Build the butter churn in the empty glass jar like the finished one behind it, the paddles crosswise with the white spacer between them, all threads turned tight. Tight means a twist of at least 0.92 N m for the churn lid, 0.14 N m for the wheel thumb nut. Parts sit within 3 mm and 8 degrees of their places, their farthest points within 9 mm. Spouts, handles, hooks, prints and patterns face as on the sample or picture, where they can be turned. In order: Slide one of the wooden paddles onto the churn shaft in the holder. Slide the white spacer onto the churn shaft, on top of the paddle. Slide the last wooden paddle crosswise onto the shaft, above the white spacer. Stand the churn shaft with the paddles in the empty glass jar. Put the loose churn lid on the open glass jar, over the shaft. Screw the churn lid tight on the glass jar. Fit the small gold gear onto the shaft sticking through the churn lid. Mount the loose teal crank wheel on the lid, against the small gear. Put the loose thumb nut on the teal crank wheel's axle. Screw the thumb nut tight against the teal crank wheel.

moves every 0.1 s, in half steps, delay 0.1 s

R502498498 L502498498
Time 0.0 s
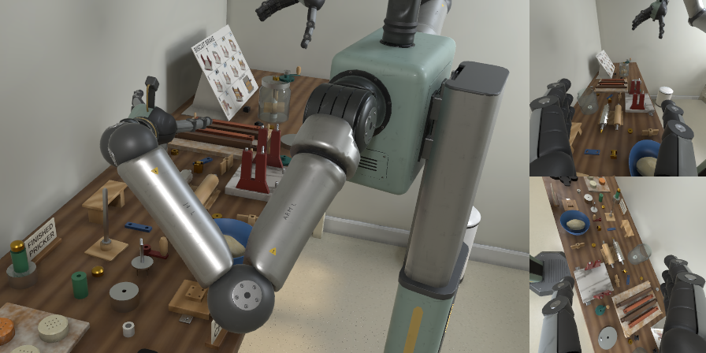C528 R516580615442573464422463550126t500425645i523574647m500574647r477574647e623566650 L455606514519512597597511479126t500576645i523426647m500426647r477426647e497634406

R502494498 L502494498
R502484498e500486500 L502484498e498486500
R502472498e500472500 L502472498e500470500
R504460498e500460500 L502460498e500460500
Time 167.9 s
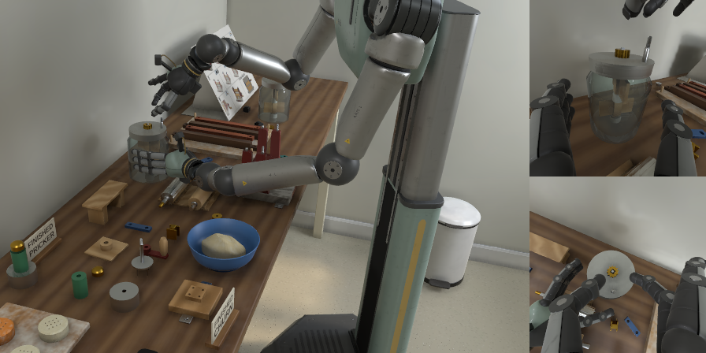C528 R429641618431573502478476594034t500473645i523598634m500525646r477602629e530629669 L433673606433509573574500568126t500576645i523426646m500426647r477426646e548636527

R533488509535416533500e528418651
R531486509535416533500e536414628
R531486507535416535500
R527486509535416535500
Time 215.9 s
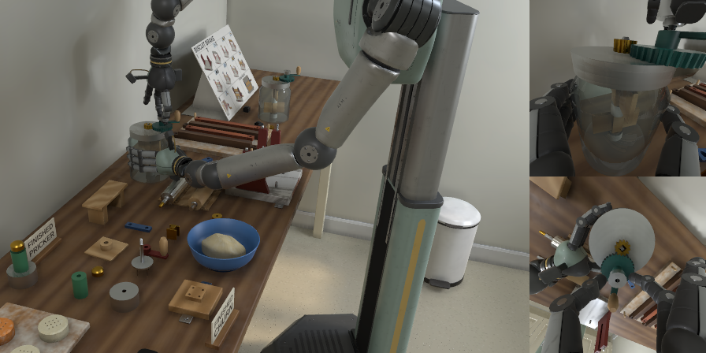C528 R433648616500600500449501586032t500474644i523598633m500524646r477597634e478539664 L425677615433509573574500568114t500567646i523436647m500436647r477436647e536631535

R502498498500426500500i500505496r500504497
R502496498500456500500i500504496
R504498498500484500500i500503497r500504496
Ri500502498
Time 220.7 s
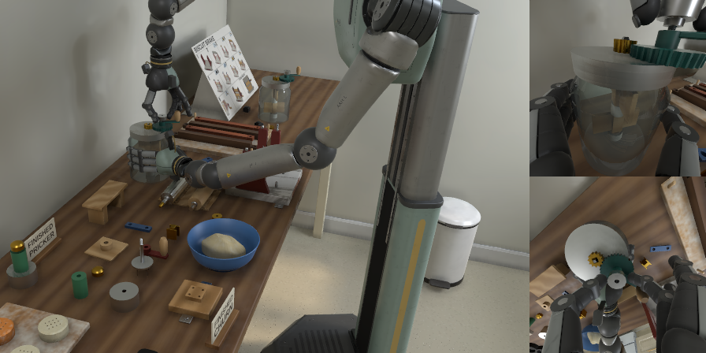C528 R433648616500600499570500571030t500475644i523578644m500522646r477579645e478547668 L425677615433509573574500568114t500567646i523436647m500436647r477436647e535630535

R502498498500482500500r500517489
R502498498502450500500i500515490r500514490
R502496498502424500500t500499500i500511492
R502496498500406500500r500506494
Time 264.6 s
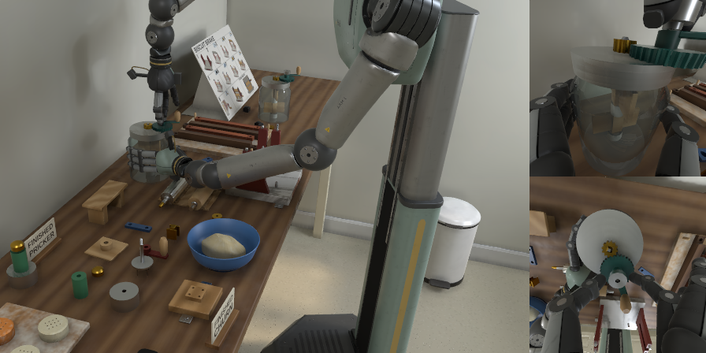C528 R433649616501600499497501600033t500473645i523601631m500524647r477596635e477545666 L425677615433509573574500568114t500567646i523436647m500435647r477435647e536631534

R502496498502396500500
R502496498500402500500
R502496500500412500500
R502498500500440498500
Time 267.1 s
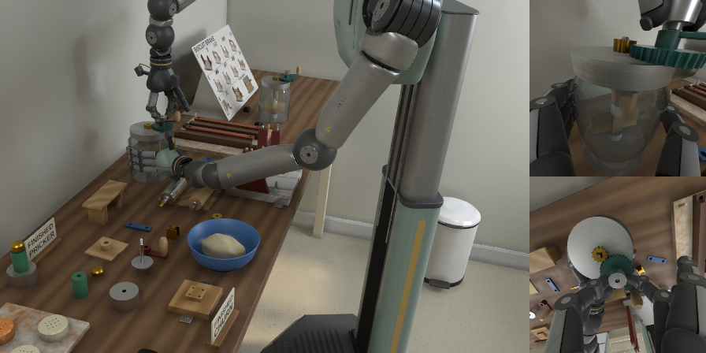C528 R433649616500600500556500583019t500480644i523587641m500517646r477588641e477548667 L425677615433509573574500568114t500567646i523436647m500435647r477435647e536631534

R504498498500528500500t500518493m500472486r500499500
hold
Rr500499500
Rr500497502
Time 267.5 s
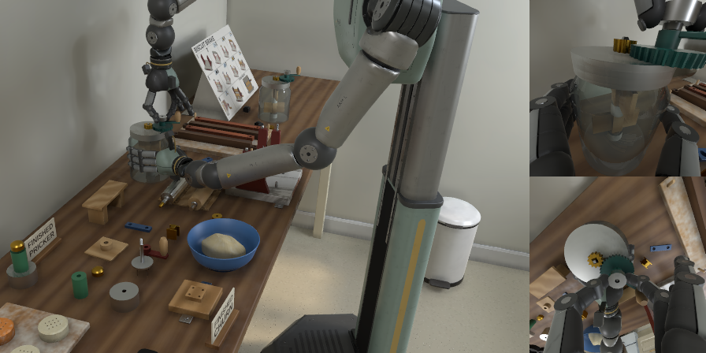C528 R433649616500600500571500570019t500480644i523585642m500517646r477585642e478549668 L425677615433509573574500568114t500567646i523436647m500436647r477435647e535631535

Rt500509497m500485495r500498501
Rt500501500m500500501r500501500
Rt500499500m500501500
hold
Rt500499499m500500499
Rm500501500
Rt500497500m500504500
Rt500497500
Rt500497500m500502500
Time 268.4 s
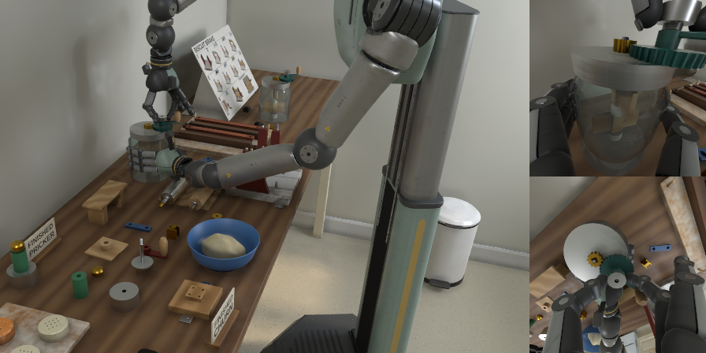C528 R434649616500600500571500570024t500477644i523585642m500519646r477586642e478549668 L425677615433509573574500568114t500567646i523436647m500436647r477435647e536631535

Ri500503498m500502500r500503498
Rt500499500i500509494m500502500r500506496
Ri500513491r500507495
R502498498500482500500t500500501i500513490r500508494
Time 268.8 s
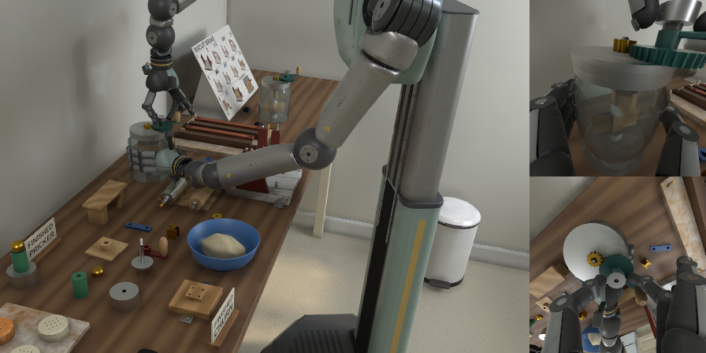C528 R434649616500600500571500570031t500474644i523589640m500523646r477589640e478549668 L425677615433509573574500568114t500567646i523436647m500435647r477435647e535631535

R502498498500450500500i500508494r500508494
R502496498500424500500i500504496m500501500r500509493
R502496500500408500500i500504496r500508494
R502498500500398498500
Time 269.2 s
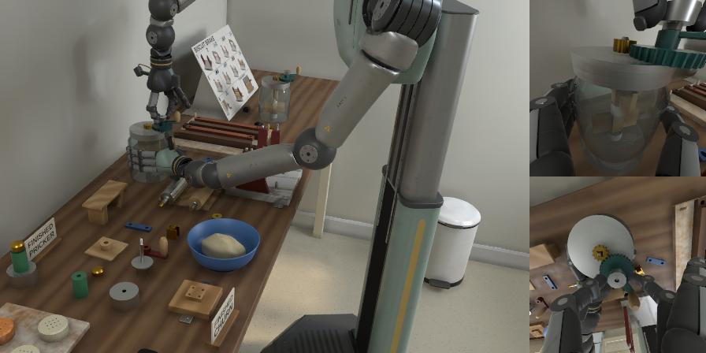C528 R433649616500600500544500590032t500474645i523598633m500524646r477597634e478547667 L425677615433509573574500568114t500567646i523436647m500435647r477435647e535631535

R502496498502396498500i500507494
R502496498500394500500r500502498
R502496498500396500500
R502496500500402500500i500502498
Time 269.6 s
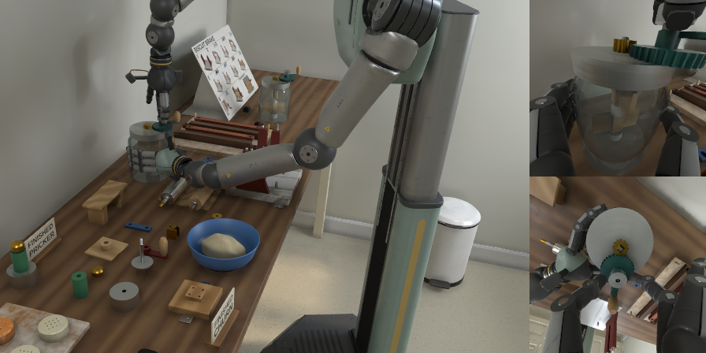C528 R433649616500600500458500591032t500474645i523602630m500524646r477601631e477542665 L425677615433509573574500568114t500567646i523436647m500435647r477435647e535631535

R502496498500414498500r500503497
R502498498500438500500
R504498498500472500500
hold
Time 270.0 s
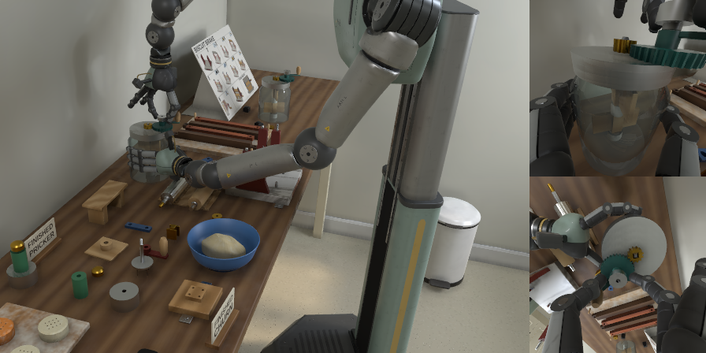C528 R433648616500600499416501555032t500474645i523603629m500524646r477601631e478537663 L425677615433509573574500568114t500567646i523436647m500435647r477435647e535631535

hold
hold
R500498498t500504500m500497500r500502498
Rt500505500m500496500
Rt500505500m500496500
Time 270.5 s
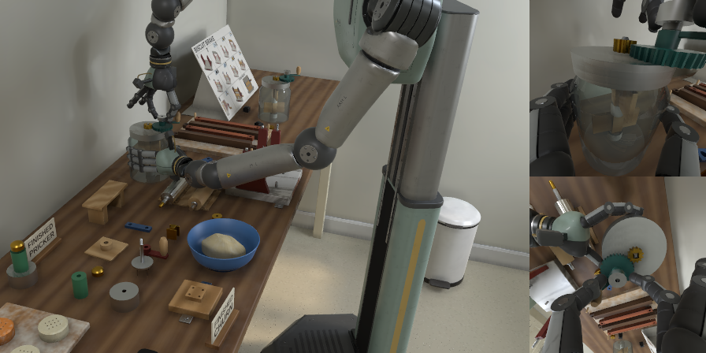C528 R433648616501600499416501554030t500475645i523603629m500524646r477600631e478537663 L425677615433509573574500568114t500567646i523436647m500435647r477435647e535631535

R502498498t500505500m500496500
Rt500501500m500496500
R502498498500506500500m500496500
R502500498500534502500t500509497i500498502m500489496r500501499
R502500500500564502500t500517493i500494505m500478490r500499501
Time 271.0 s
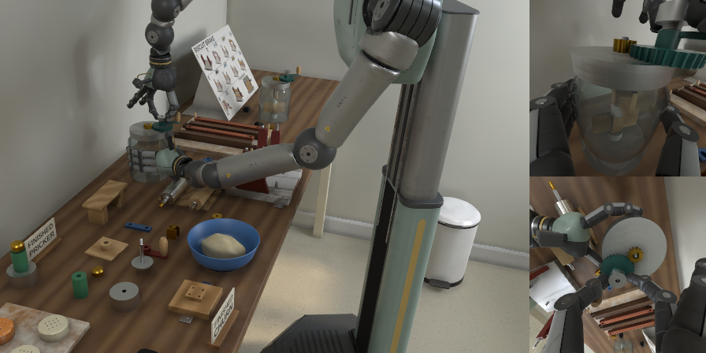C528 R433648616501600499417501555024t500478645i523603629m500520647r477600632e478537663 L425677615433509573574500568114t500567646i523436647m500435647r477435647e535631535

R504502500500586500500t500523490m500470485r500495504
R504500500500600500500t500521491i500494505m500472486r500494505 Lm500514503
R504500498500602502500t500521491i500494505m500471486r500493505
R504500498500604502500t500521491i500494505r500494504
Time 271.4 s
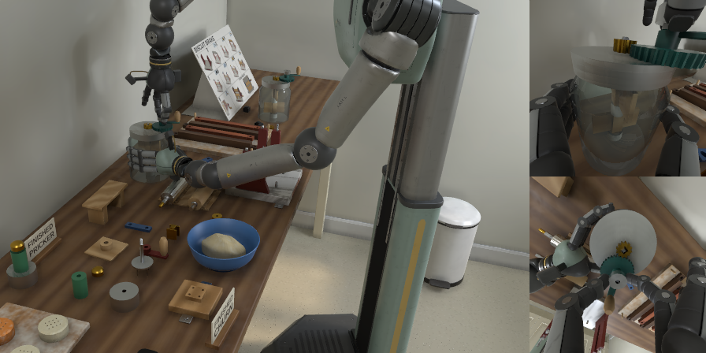C528 R433649616500600499464501593019t500481644i523597634m500518645r477596635e477542665 L425677615433509573574500568114t500567646i523436647m500435647r477435647e535631535

R504500498500602500500i500493505r500495503e498522500
R504500498500604500500r500494504
R506500497500592502500r500494504
R506500499500578502500i500496502r500494504
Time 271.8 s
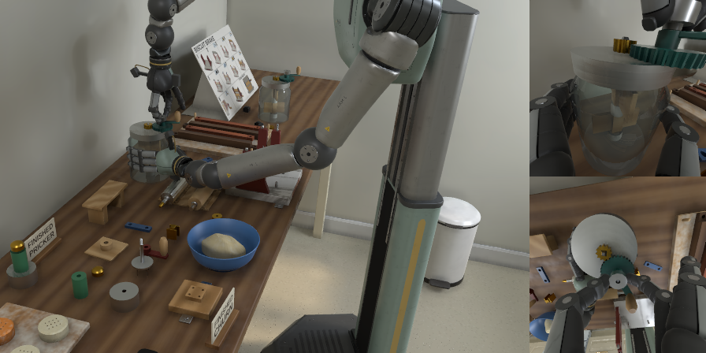C528 R433649616500600500541500591019t500481644i523590639m500518645r477589640e477547667 L425677615433509573574500568114t500567646i523436647m500435647r477435647e536631535

R504500498500544500500i500496502r500497502
Ri500495503r500499500
R504500496500502500500i500495503r500501499
hold
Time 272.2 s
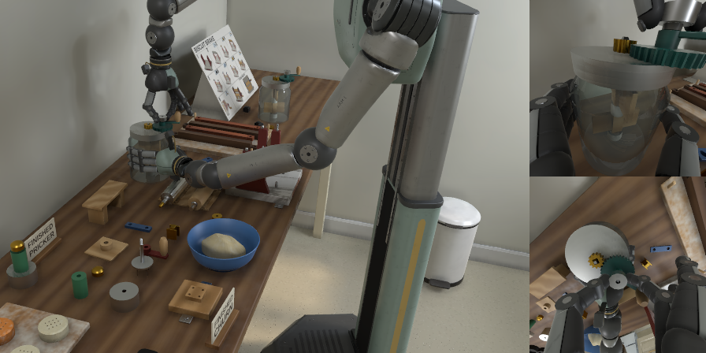C528 R433649616500600500571500570019t500481644i523586641m500518645r477584643e478550668 L425677615433509573574500568114t500567646i523436647m500435647r477435647e535631535

Rr500498501
Rt500515494i500499500m500478491
Rt500505499i500501500m500492498r500499501
Rt500499500i500502499m500500501r500501499
Rm500501500
R504500498t500499500
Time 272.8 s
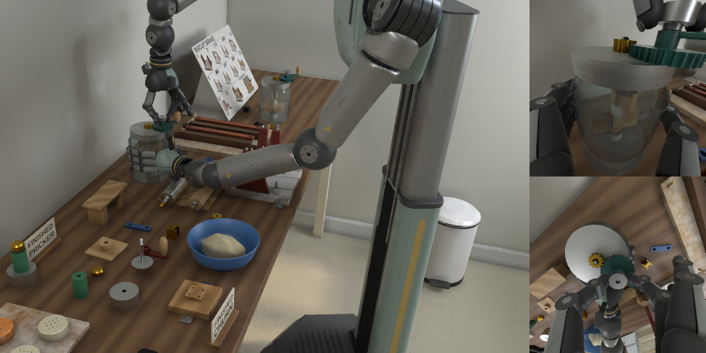C528 R433649616500600500572500570021t500480645i523584643m500519646r477583643e478550668 L425677615433509573574500567114t500567646i523436647m500435647r477435647e535631534

Rm500501499
Rt500498500m500502500
Rt500497500m500503500
Rt500497499
Rm500501500
Rt500498500i500507496m500501500r500507496
Ri500511493m500501500r500511493
R502498498500494500500t500498501i500510493m500502501r500513491
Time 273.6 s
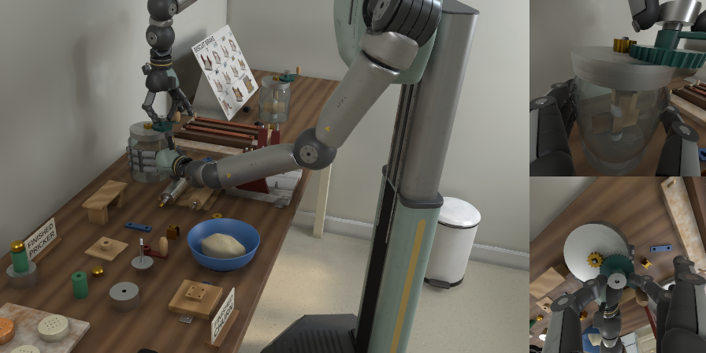C528 R433649616500600500571500570029t500476644i523585642m500522646r477585642e478550668 L425677615433509573574500568114t500567646i523436647m500435647r477435647e535631535

R502496498500466500500i500506495r500512491
R502496498500436500500i500504497r500509493
R502498500500414500500i500512490
R502496500500402498500i500512490
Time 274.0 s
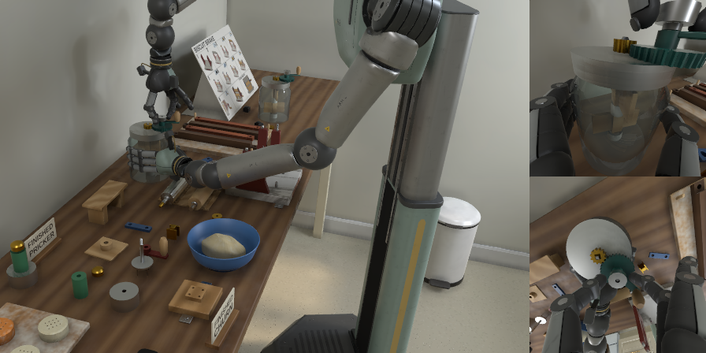C528 R433649616500600500551500586032t500474645i523592638m500524647r477599632e478548668 L425677615433509573574500568114t500567646i523436647m500435647r477435647e535631535

R502496500502396498500i500508493e498470484
R500496498500398500500r500501499
R502496498500394500500
R504498498502396500500i500503497
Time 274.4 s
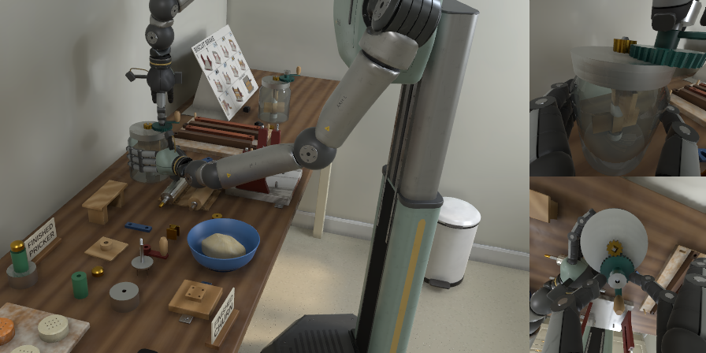C528 R433649616500600500487500599032t500474645i523601631m500524647r477602630e477542665 L425677615433509573574500568114t500567646i523436647m500435647r477435647e535630535

R502496498502406500500
R502496498500422498500
R502496500500454498500
R502498500500484500500
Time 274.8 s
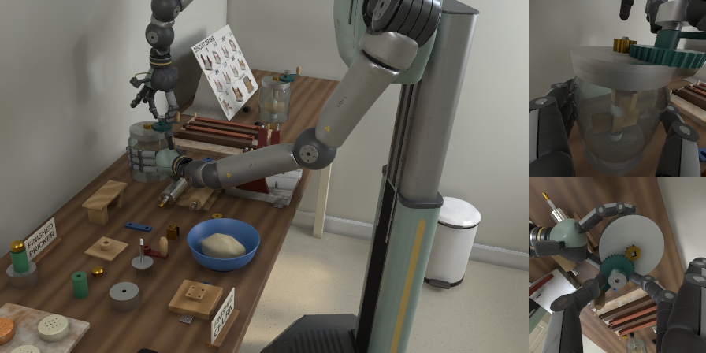C528 R433648616500600500420500560032t500474645i523600631m500524647r477602629e477537663 L425677615433509573574500568114t500567646i523436647m500435647r477435647e535630535

R502498498
hold
Rt500502500i500502498m500498500
Rt500505500m500495500
Rm500495500
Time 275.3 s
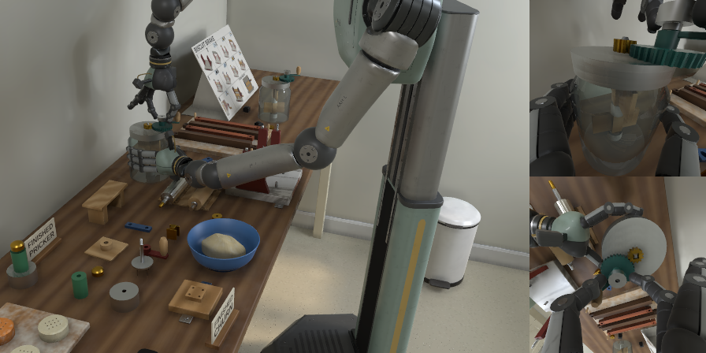C528 R433648616500600500416500554032t500474645i523600631m500524647r477602629e477537662 L425677615433509573574500568114t500567646i523436647m500435647r477435647e535630535

Rt500505500i500503497m500495500
Rt500505500m500495500
Rt500507498i500502498m500488496r500498502
Rt500515494i500499501m500476490r500494505
Rt500520491i500496503m500470485
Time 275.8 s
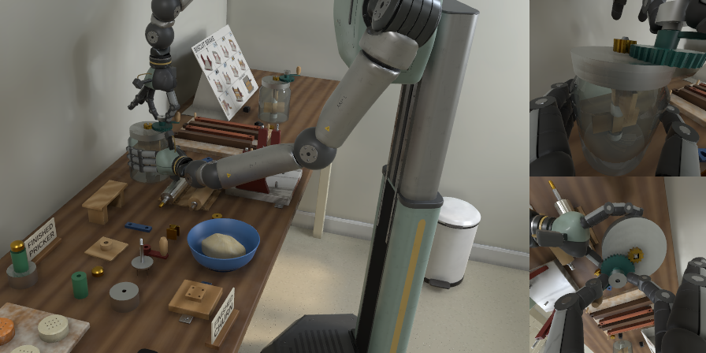C528 R433648616500600500416501554023t500479645i523599632m500520647r477602629e477537662 L425677615433509573574500568114t500567646i523436647m500435647r477435647e535630535

Rt500518492i500494504m500473487r500494505
Rt500518493i500494505r500494505
Ri500493505r500494505
Ri500493504r500493505
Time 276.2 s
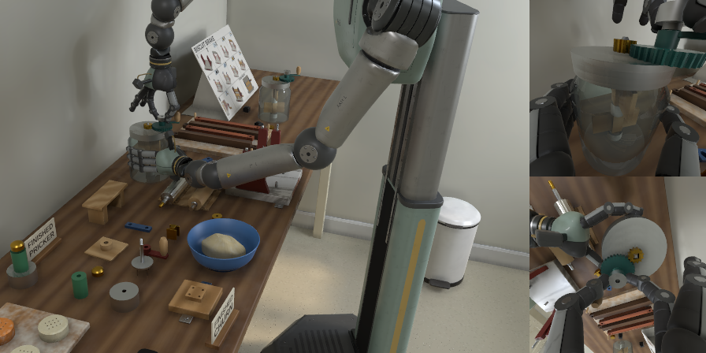C528 R433648616500600500416501554020t500480644i523594636m500518646r477597634e477537662 L425677615433509573574500568114t500567646i523436647m500435647r477435647e536631535

R502496498500506500500
R504498498500534500500i500495503
R504500498500564502500i500494503r500497502
R504500498500586502500i500493504r500496502
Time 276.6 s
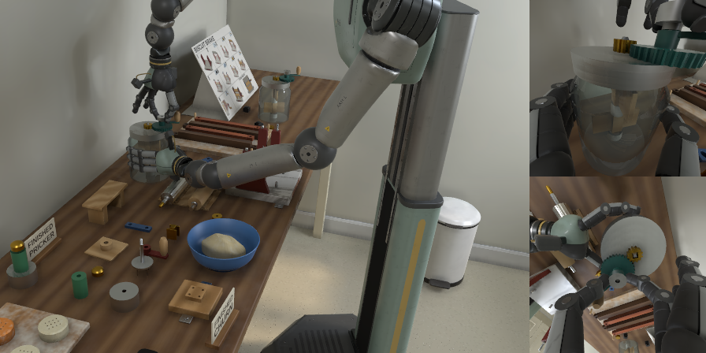C528 R433649616500600500423501563020t500480644i523586641m500518646r477589640e477538663 L425677615433509573574500568114t500567646i523436647m500435647r477435647e536631535

R504500498500600500500i500495502m500474488
R504502498500602500500i500496502
R504500498500604502500r500497502
R504500498500606502500i500498501r500496502
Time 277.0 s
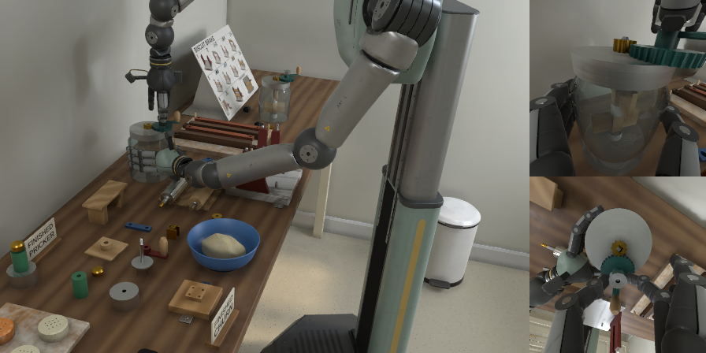C528 R433649616500600500473500596020t500480644i523580644m500518646r477585642e477543665 L425677615433509573574500568114t500567646i523436647m500435647r477435647e535630535

R504502498500602502500e500520504
R504500498500592502500 Le492496501
R504500498500578500500
R502500498500548500500t500516494m500475489r500498501
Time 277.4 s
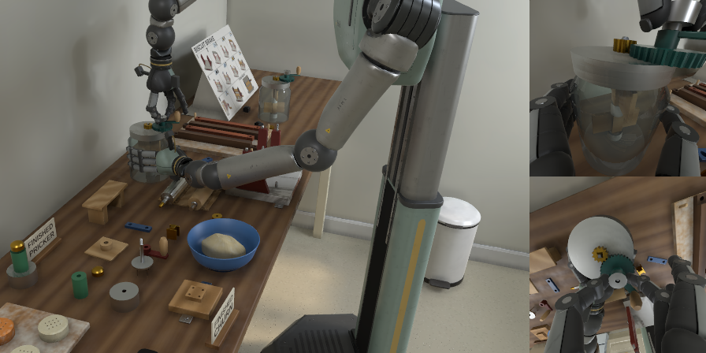C528 R433649616500600500555500584019t500481644i523578645m500517646r477581644e478548667 L425677615433509573574500567114t500567646i523436647m500435647r477435647e536631534

hold
hold
hold
Rt500508497m500487495
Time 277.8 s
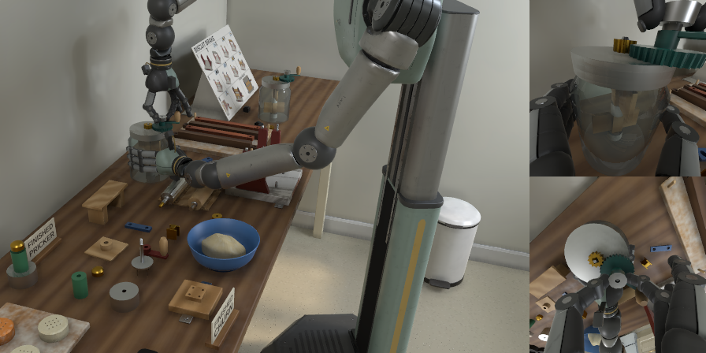C528 R433649616500600500571500570019t500481644i523578645m500517646r477580645e477549667 L425677615433509574574500567114t500567646i523436647m500435647r477435647e535630534

Rt500501500m500499500r500501500
Rt500499500m500501500
Rt500499500
Rt500499500m500500499
Rt500499500m500501500r500499500
Rt500496500m500504500
Rt500495499m500504500
Rt500496500i500502499r500502499
Rt500498500i500513493r500512493
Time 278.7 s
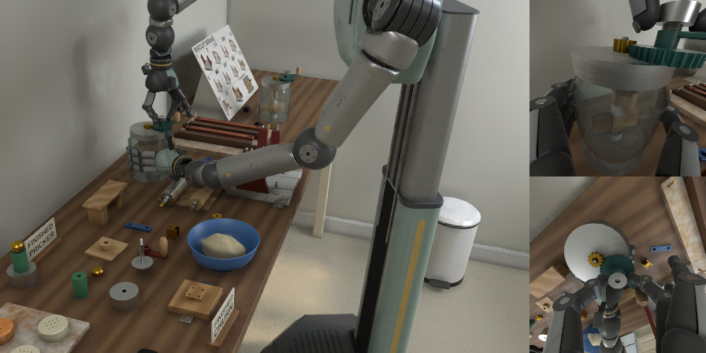C528 R433649616500600500571500570028t500476645i523578645m500522646r477579645e477549667 L425677615433509574574500567114t500567646i523436647m500435647r477435647e535630534

Ri500516490r500517490
Ri500517489r500517489
R504498498500482500500i500513491r500511492
R504498500500450500500r500506495
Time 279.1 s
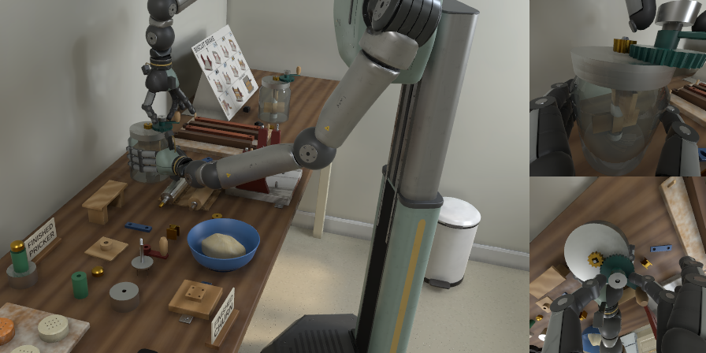C528 R433649616500600500571500570032t500474645i523589639m500524646r477592638e477549667 L425677615433509574574500567114t500567646i523436647m500435647r477435647e535630534

R502496500500424500500i500506495r500504496
R500496498500406498500t500499500i500503497
R502498498500398498500
R500496498500396500500r500502498
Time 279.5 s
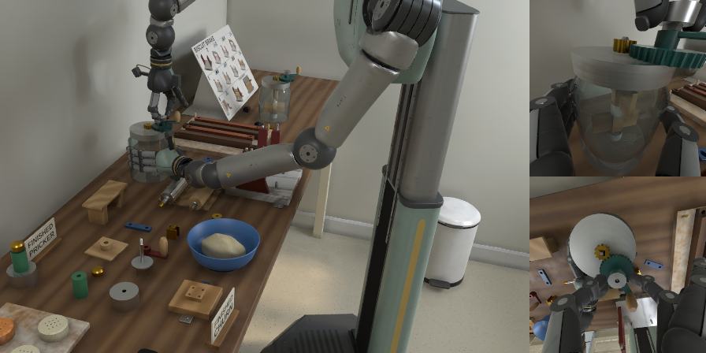C528 R433649616500600500527500596032t500474645i523601631m500524646r477598634e477546666 L425677615433509574574500567114t500567646i523436647m500435647r477435647e535630534

R502496498500396500500i500501499
R502496498500396498500
R502498500502402498500
R502496498500412500500
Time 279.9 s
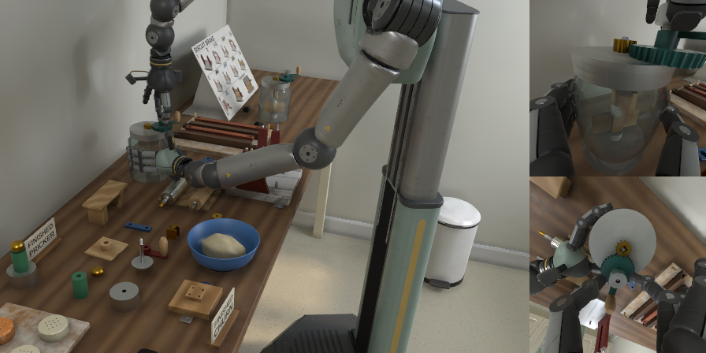C528 R433649616500600500458501591032t500474645i523602629m500524646r477596635e477541664 L425677615433509573574500567114t500567646i523436647m500435647r477435647e535630534

R502496498500436500500
R502498500500474500500
R504498500500494500500
hold
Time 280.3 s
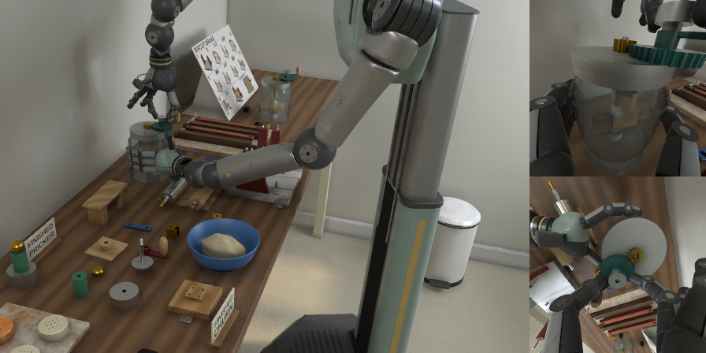C528 R433648616500600500416500554032t500474645i523602629m500524646r477596635e477537662 L425677615433509573574500567114t500567646i523436647m500435647r477435647e535630534

R502498498
Rt500503500m500498500r500507494
Rt500504500m500496500
Rt500504500
R504496498t500504500m500496500
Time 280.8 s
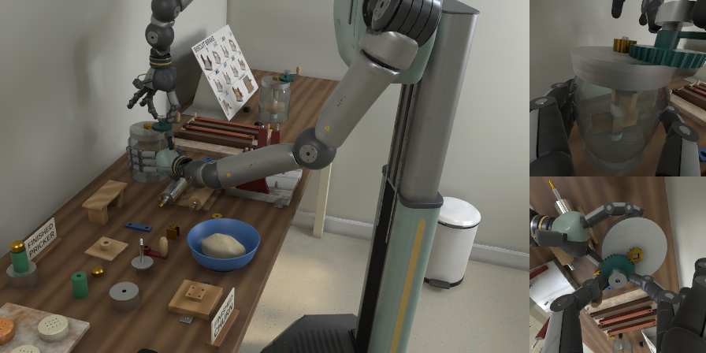C528 R433648616500600500416501554031t500474645i523602629m500523646r477597634e477537663 L425677615433509573574500568114t500567646i523436647m500435647r477435647e535630534

Rt500504500m500496500
Rt500504500m500499500
R502498498t500499500
Rt500507498i500498502m500488496r500500499
Rt500515494i500496504m500475489r500497502
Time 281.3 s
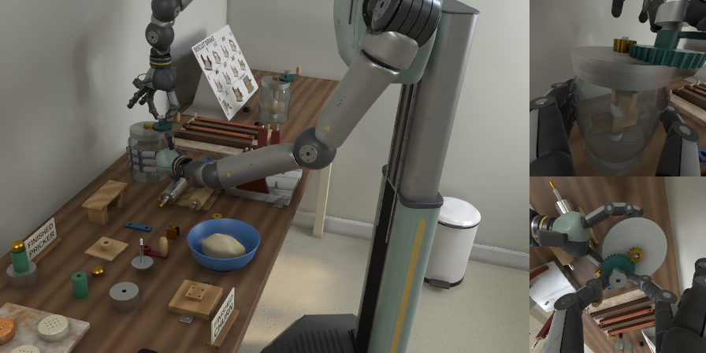C528 R433648616500600500416501554024t500479645i523602629m500520646r477601631e477537663 L425677615433509573574500568114t500567646i523436647m500435647r477435647e535630535

Rt500521491i500494505m500468484r500494505
Ri500494505m500470485r500494504
Rt500521491i500494505m500469485r500496503
Ri500494505m500470485r500496502
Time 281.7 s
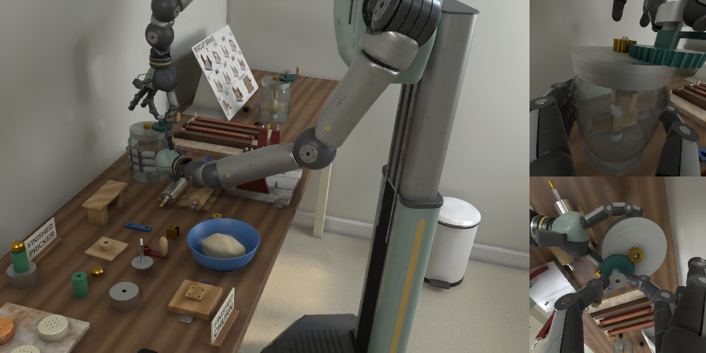C528 R433648616500600500416501554019t500481644i523597634m500518646r477592638e477537663 L425677615433509573574500568114t500567646i523436647m500435647r477435647e535630535

Ri500493505r500499501
R504498498500518500500i500493505
R504498498500552502500
R504500498500580502500i500496503r500501499
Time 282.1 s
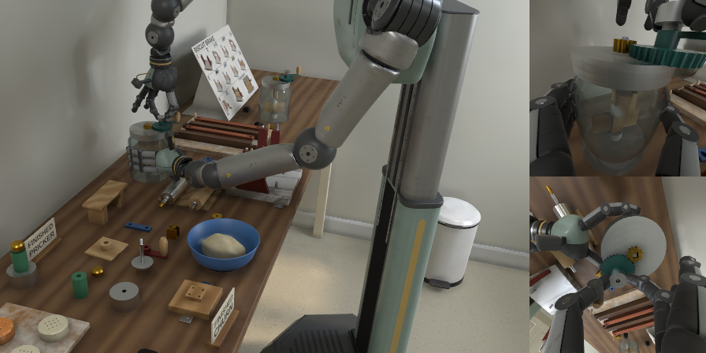C528 R433648616500600500419501559019t500481644i523590639m500518646r477588641e477538663 L425677615433509573574500568114t500567646i523436647m500435647r477435647e535630535

R504500498500596500500
R504500498500598500500t500519492i500499500
R504500498500592502500i500501499
R500500498500568502500
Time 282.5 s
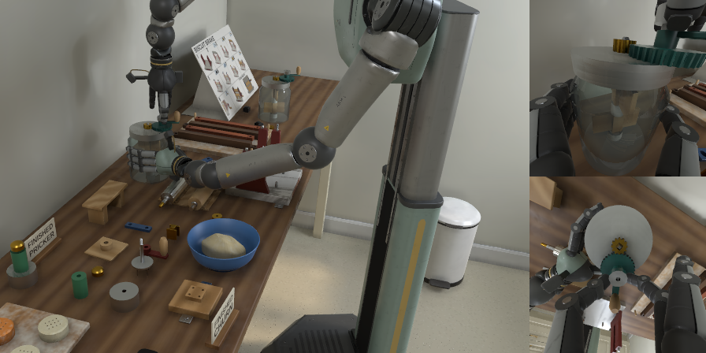C528 R434649616501600500473500596019t500482644i523587641m500518646r477585643e477543665 L425676615433509574574500567114t500567646i523436647m500435647r477435647e535630534

R496500500500534502500
Rt500518492m500471486
hold
R496500500500500500500t500517493m500472487
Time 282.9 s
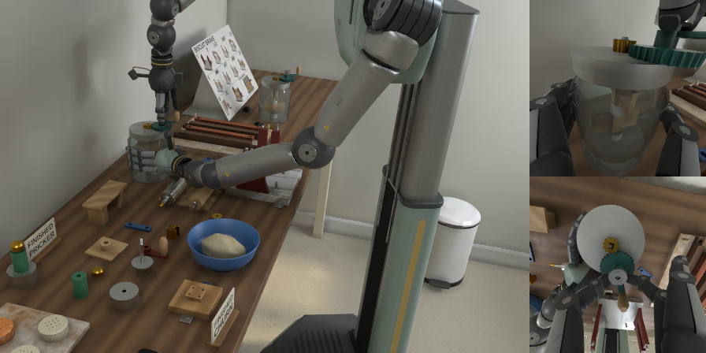C528 R434648616500600500503500600018t500482644i523584643m500517646r477584643e478545667 L425676615433509574574500567114t500567646i523436647m500435647r477435647e534630534

hold
hold
R498500500500510502500
R498500500500520502500
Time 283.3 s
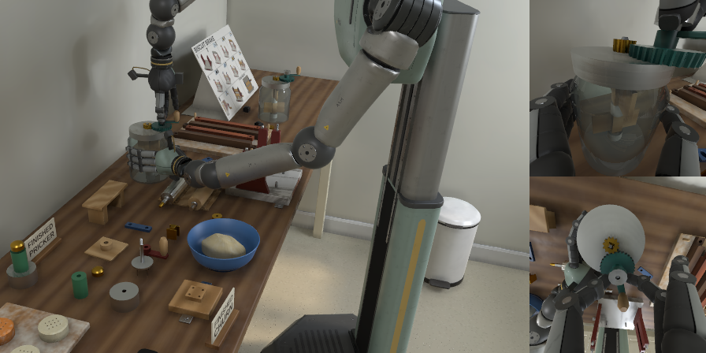C528 R434648616501600500504500600018t500482644i523584643m500518646r477584643e477545666 L425676615433509574574500567114t500567646i523436647m500435647r477435647e534630534

R498502500500524500500
R496500500500524500500
R494500499500514502500m500475488
Rt500514494m500477489
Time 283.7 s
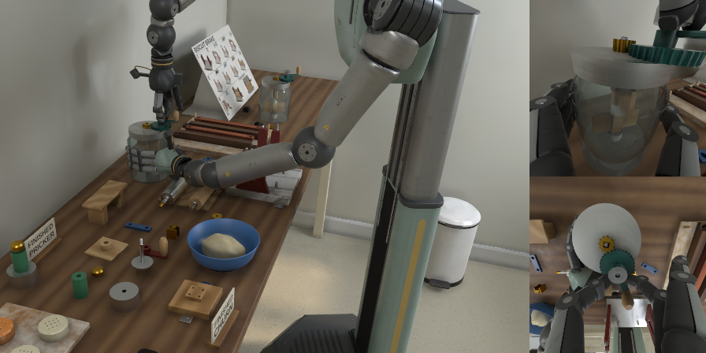C528 R434648616501600499520500598014t500483643i523584643m500515645r477584643e477546667 L425676615433509574574499567114t500567646i523436647m500435647r477435647e534630535

Rt500513495m500478490
Rt500512496m500479491
Rt500509497i500504498m500484494r500504498
Rt500503499i500501499m500494498r500501499
Rt500500499i500499500m500499500r500499500
Rt500499500i500499501m500500499r500499501
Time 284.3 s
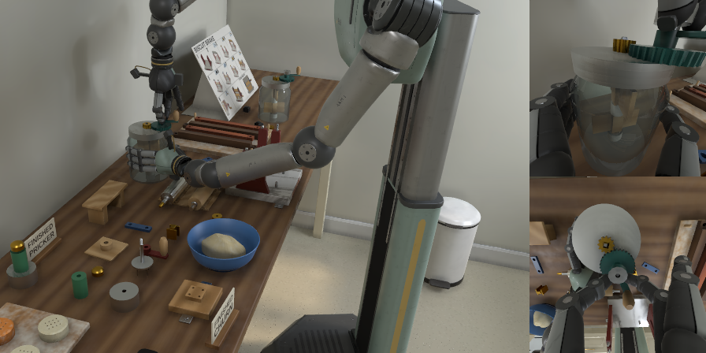C528 R434648616501600499521501598015t500483643i523585643m500516646r477585642e478546667 L425676615433509573574499568114t500567646i523436647m500435647r477435647e535630535

Rm500500499
Rt500499500 L506500497500500502500
Rt500497500i500502499m500502500r500502499
Rt500494500i500508495m500504500r500508495 L504498496
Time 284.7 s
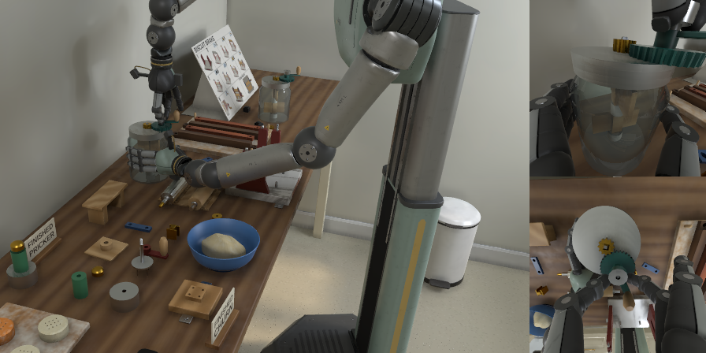C528 R434649616501600499521500598021t500481644i523585643m500519646r477585643e477547667 L425676615433509573574500568114t500567646i523436647m500435647r477435647e535630535

Rt500493501i500509494m500505501r500509494
Ri500512491r500512491
Rt500497501m500502501
Ri500505496r500505496
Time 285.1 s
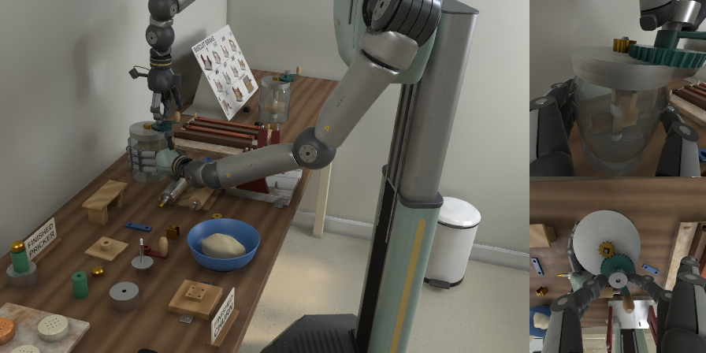C528 R433649616500600499521501598032t500475644i523593637m500524646r477593637e477547667 L425677615433509573574500568114t500567646i523436647m500435647r477435647e535630535

Ri500504497r500504497
Ri500504497r500504497
R502496498 Lm500513502r500512502
R500494498i500504496r500504496
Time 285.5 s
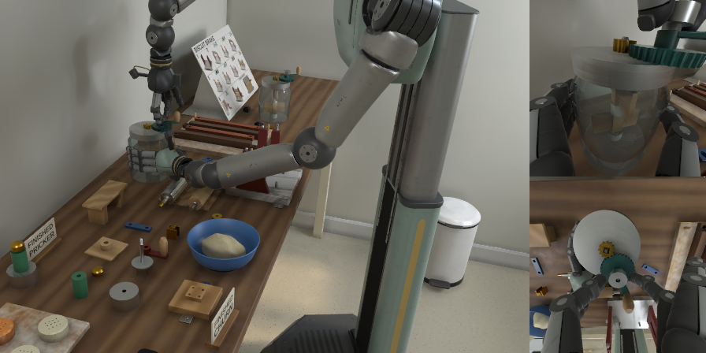C528 R433649616500600499521501598033t500473645i523597634m500525647r477598633e477546667 L425677615433509573574500568114t500567646i523436647m500435647r477435647e535630535

Ri500504496
Rr500504496
Rr500504496
Rr500504496
Ri500506494
R502498500t500502500i500505496m500498500
R502496500t500505500m500495500
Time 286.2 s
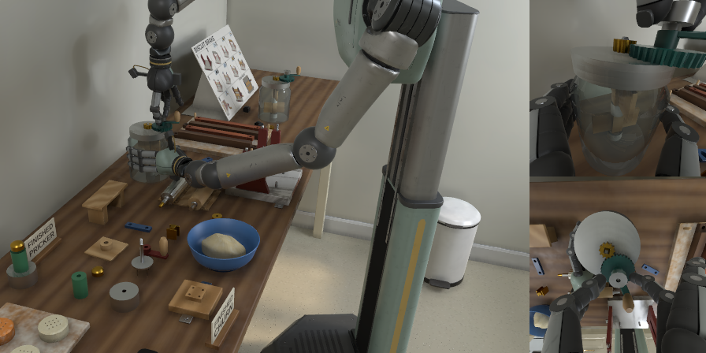C528 R433648616500600499520501598033t500473645i523598633m500524647r477598633e477546667 L425677615433509573574500568114t500567646i523436647m500435647r477435647e535630535

R500494502m500495500r500505496
R502494500t500505500m500495500
Rt500505500m500495500
Rt500502500m500497499
